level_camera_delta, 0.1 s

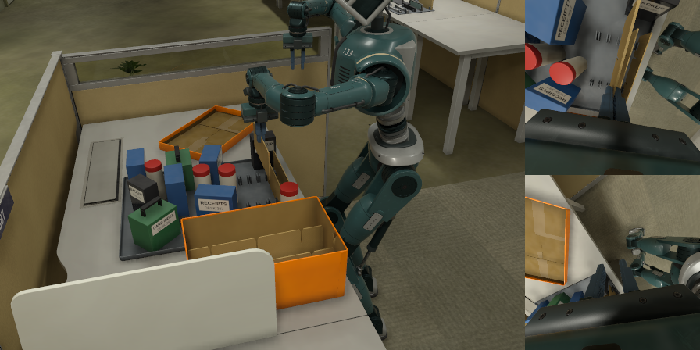R 110 630 1790, -1 100 0, 100 1 -5, 26. L -35 724 1378, -1 100 1, 98 0 22, 2. Base. Camera 949, -2 53 85, 100 4 0

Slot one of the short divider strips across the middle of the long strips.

R500500500 L499461481500500500498 B500500500
